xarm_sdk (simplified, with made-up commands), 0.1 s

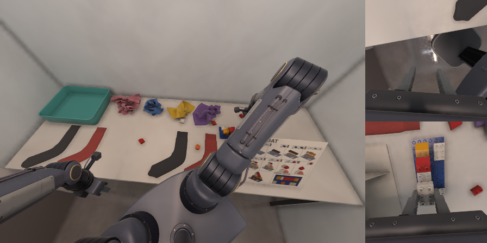R 205 -604 122, -1 0 -100, 79 -61 0, 31. L 293 198 201, 0 0 -100, -80 -60 0, 44. Base. Head -33 55. Camera 33 -41 811, 49 -31 -82, -54 -84 0
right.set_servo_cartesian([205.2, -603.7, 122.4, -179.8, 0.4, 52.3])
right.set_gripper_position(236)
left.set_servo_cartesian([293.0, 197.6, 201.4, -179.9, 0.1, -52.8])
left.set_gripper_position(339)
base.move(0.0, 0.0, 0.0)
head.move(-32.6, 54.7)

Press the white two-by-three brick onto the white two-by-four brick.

right.set_servo_cartesian([204.8, -602.6, 115.8, -179.7, 0.4, 52.8])
right.set_gripper_position(2)
left.set_servo_cartesian([293.0, 197.5, 201.5, -179.9, 0.1, -52.8])
base.move(0.0, -0.1, 0.0)
head.move(-32.5, 54.7)
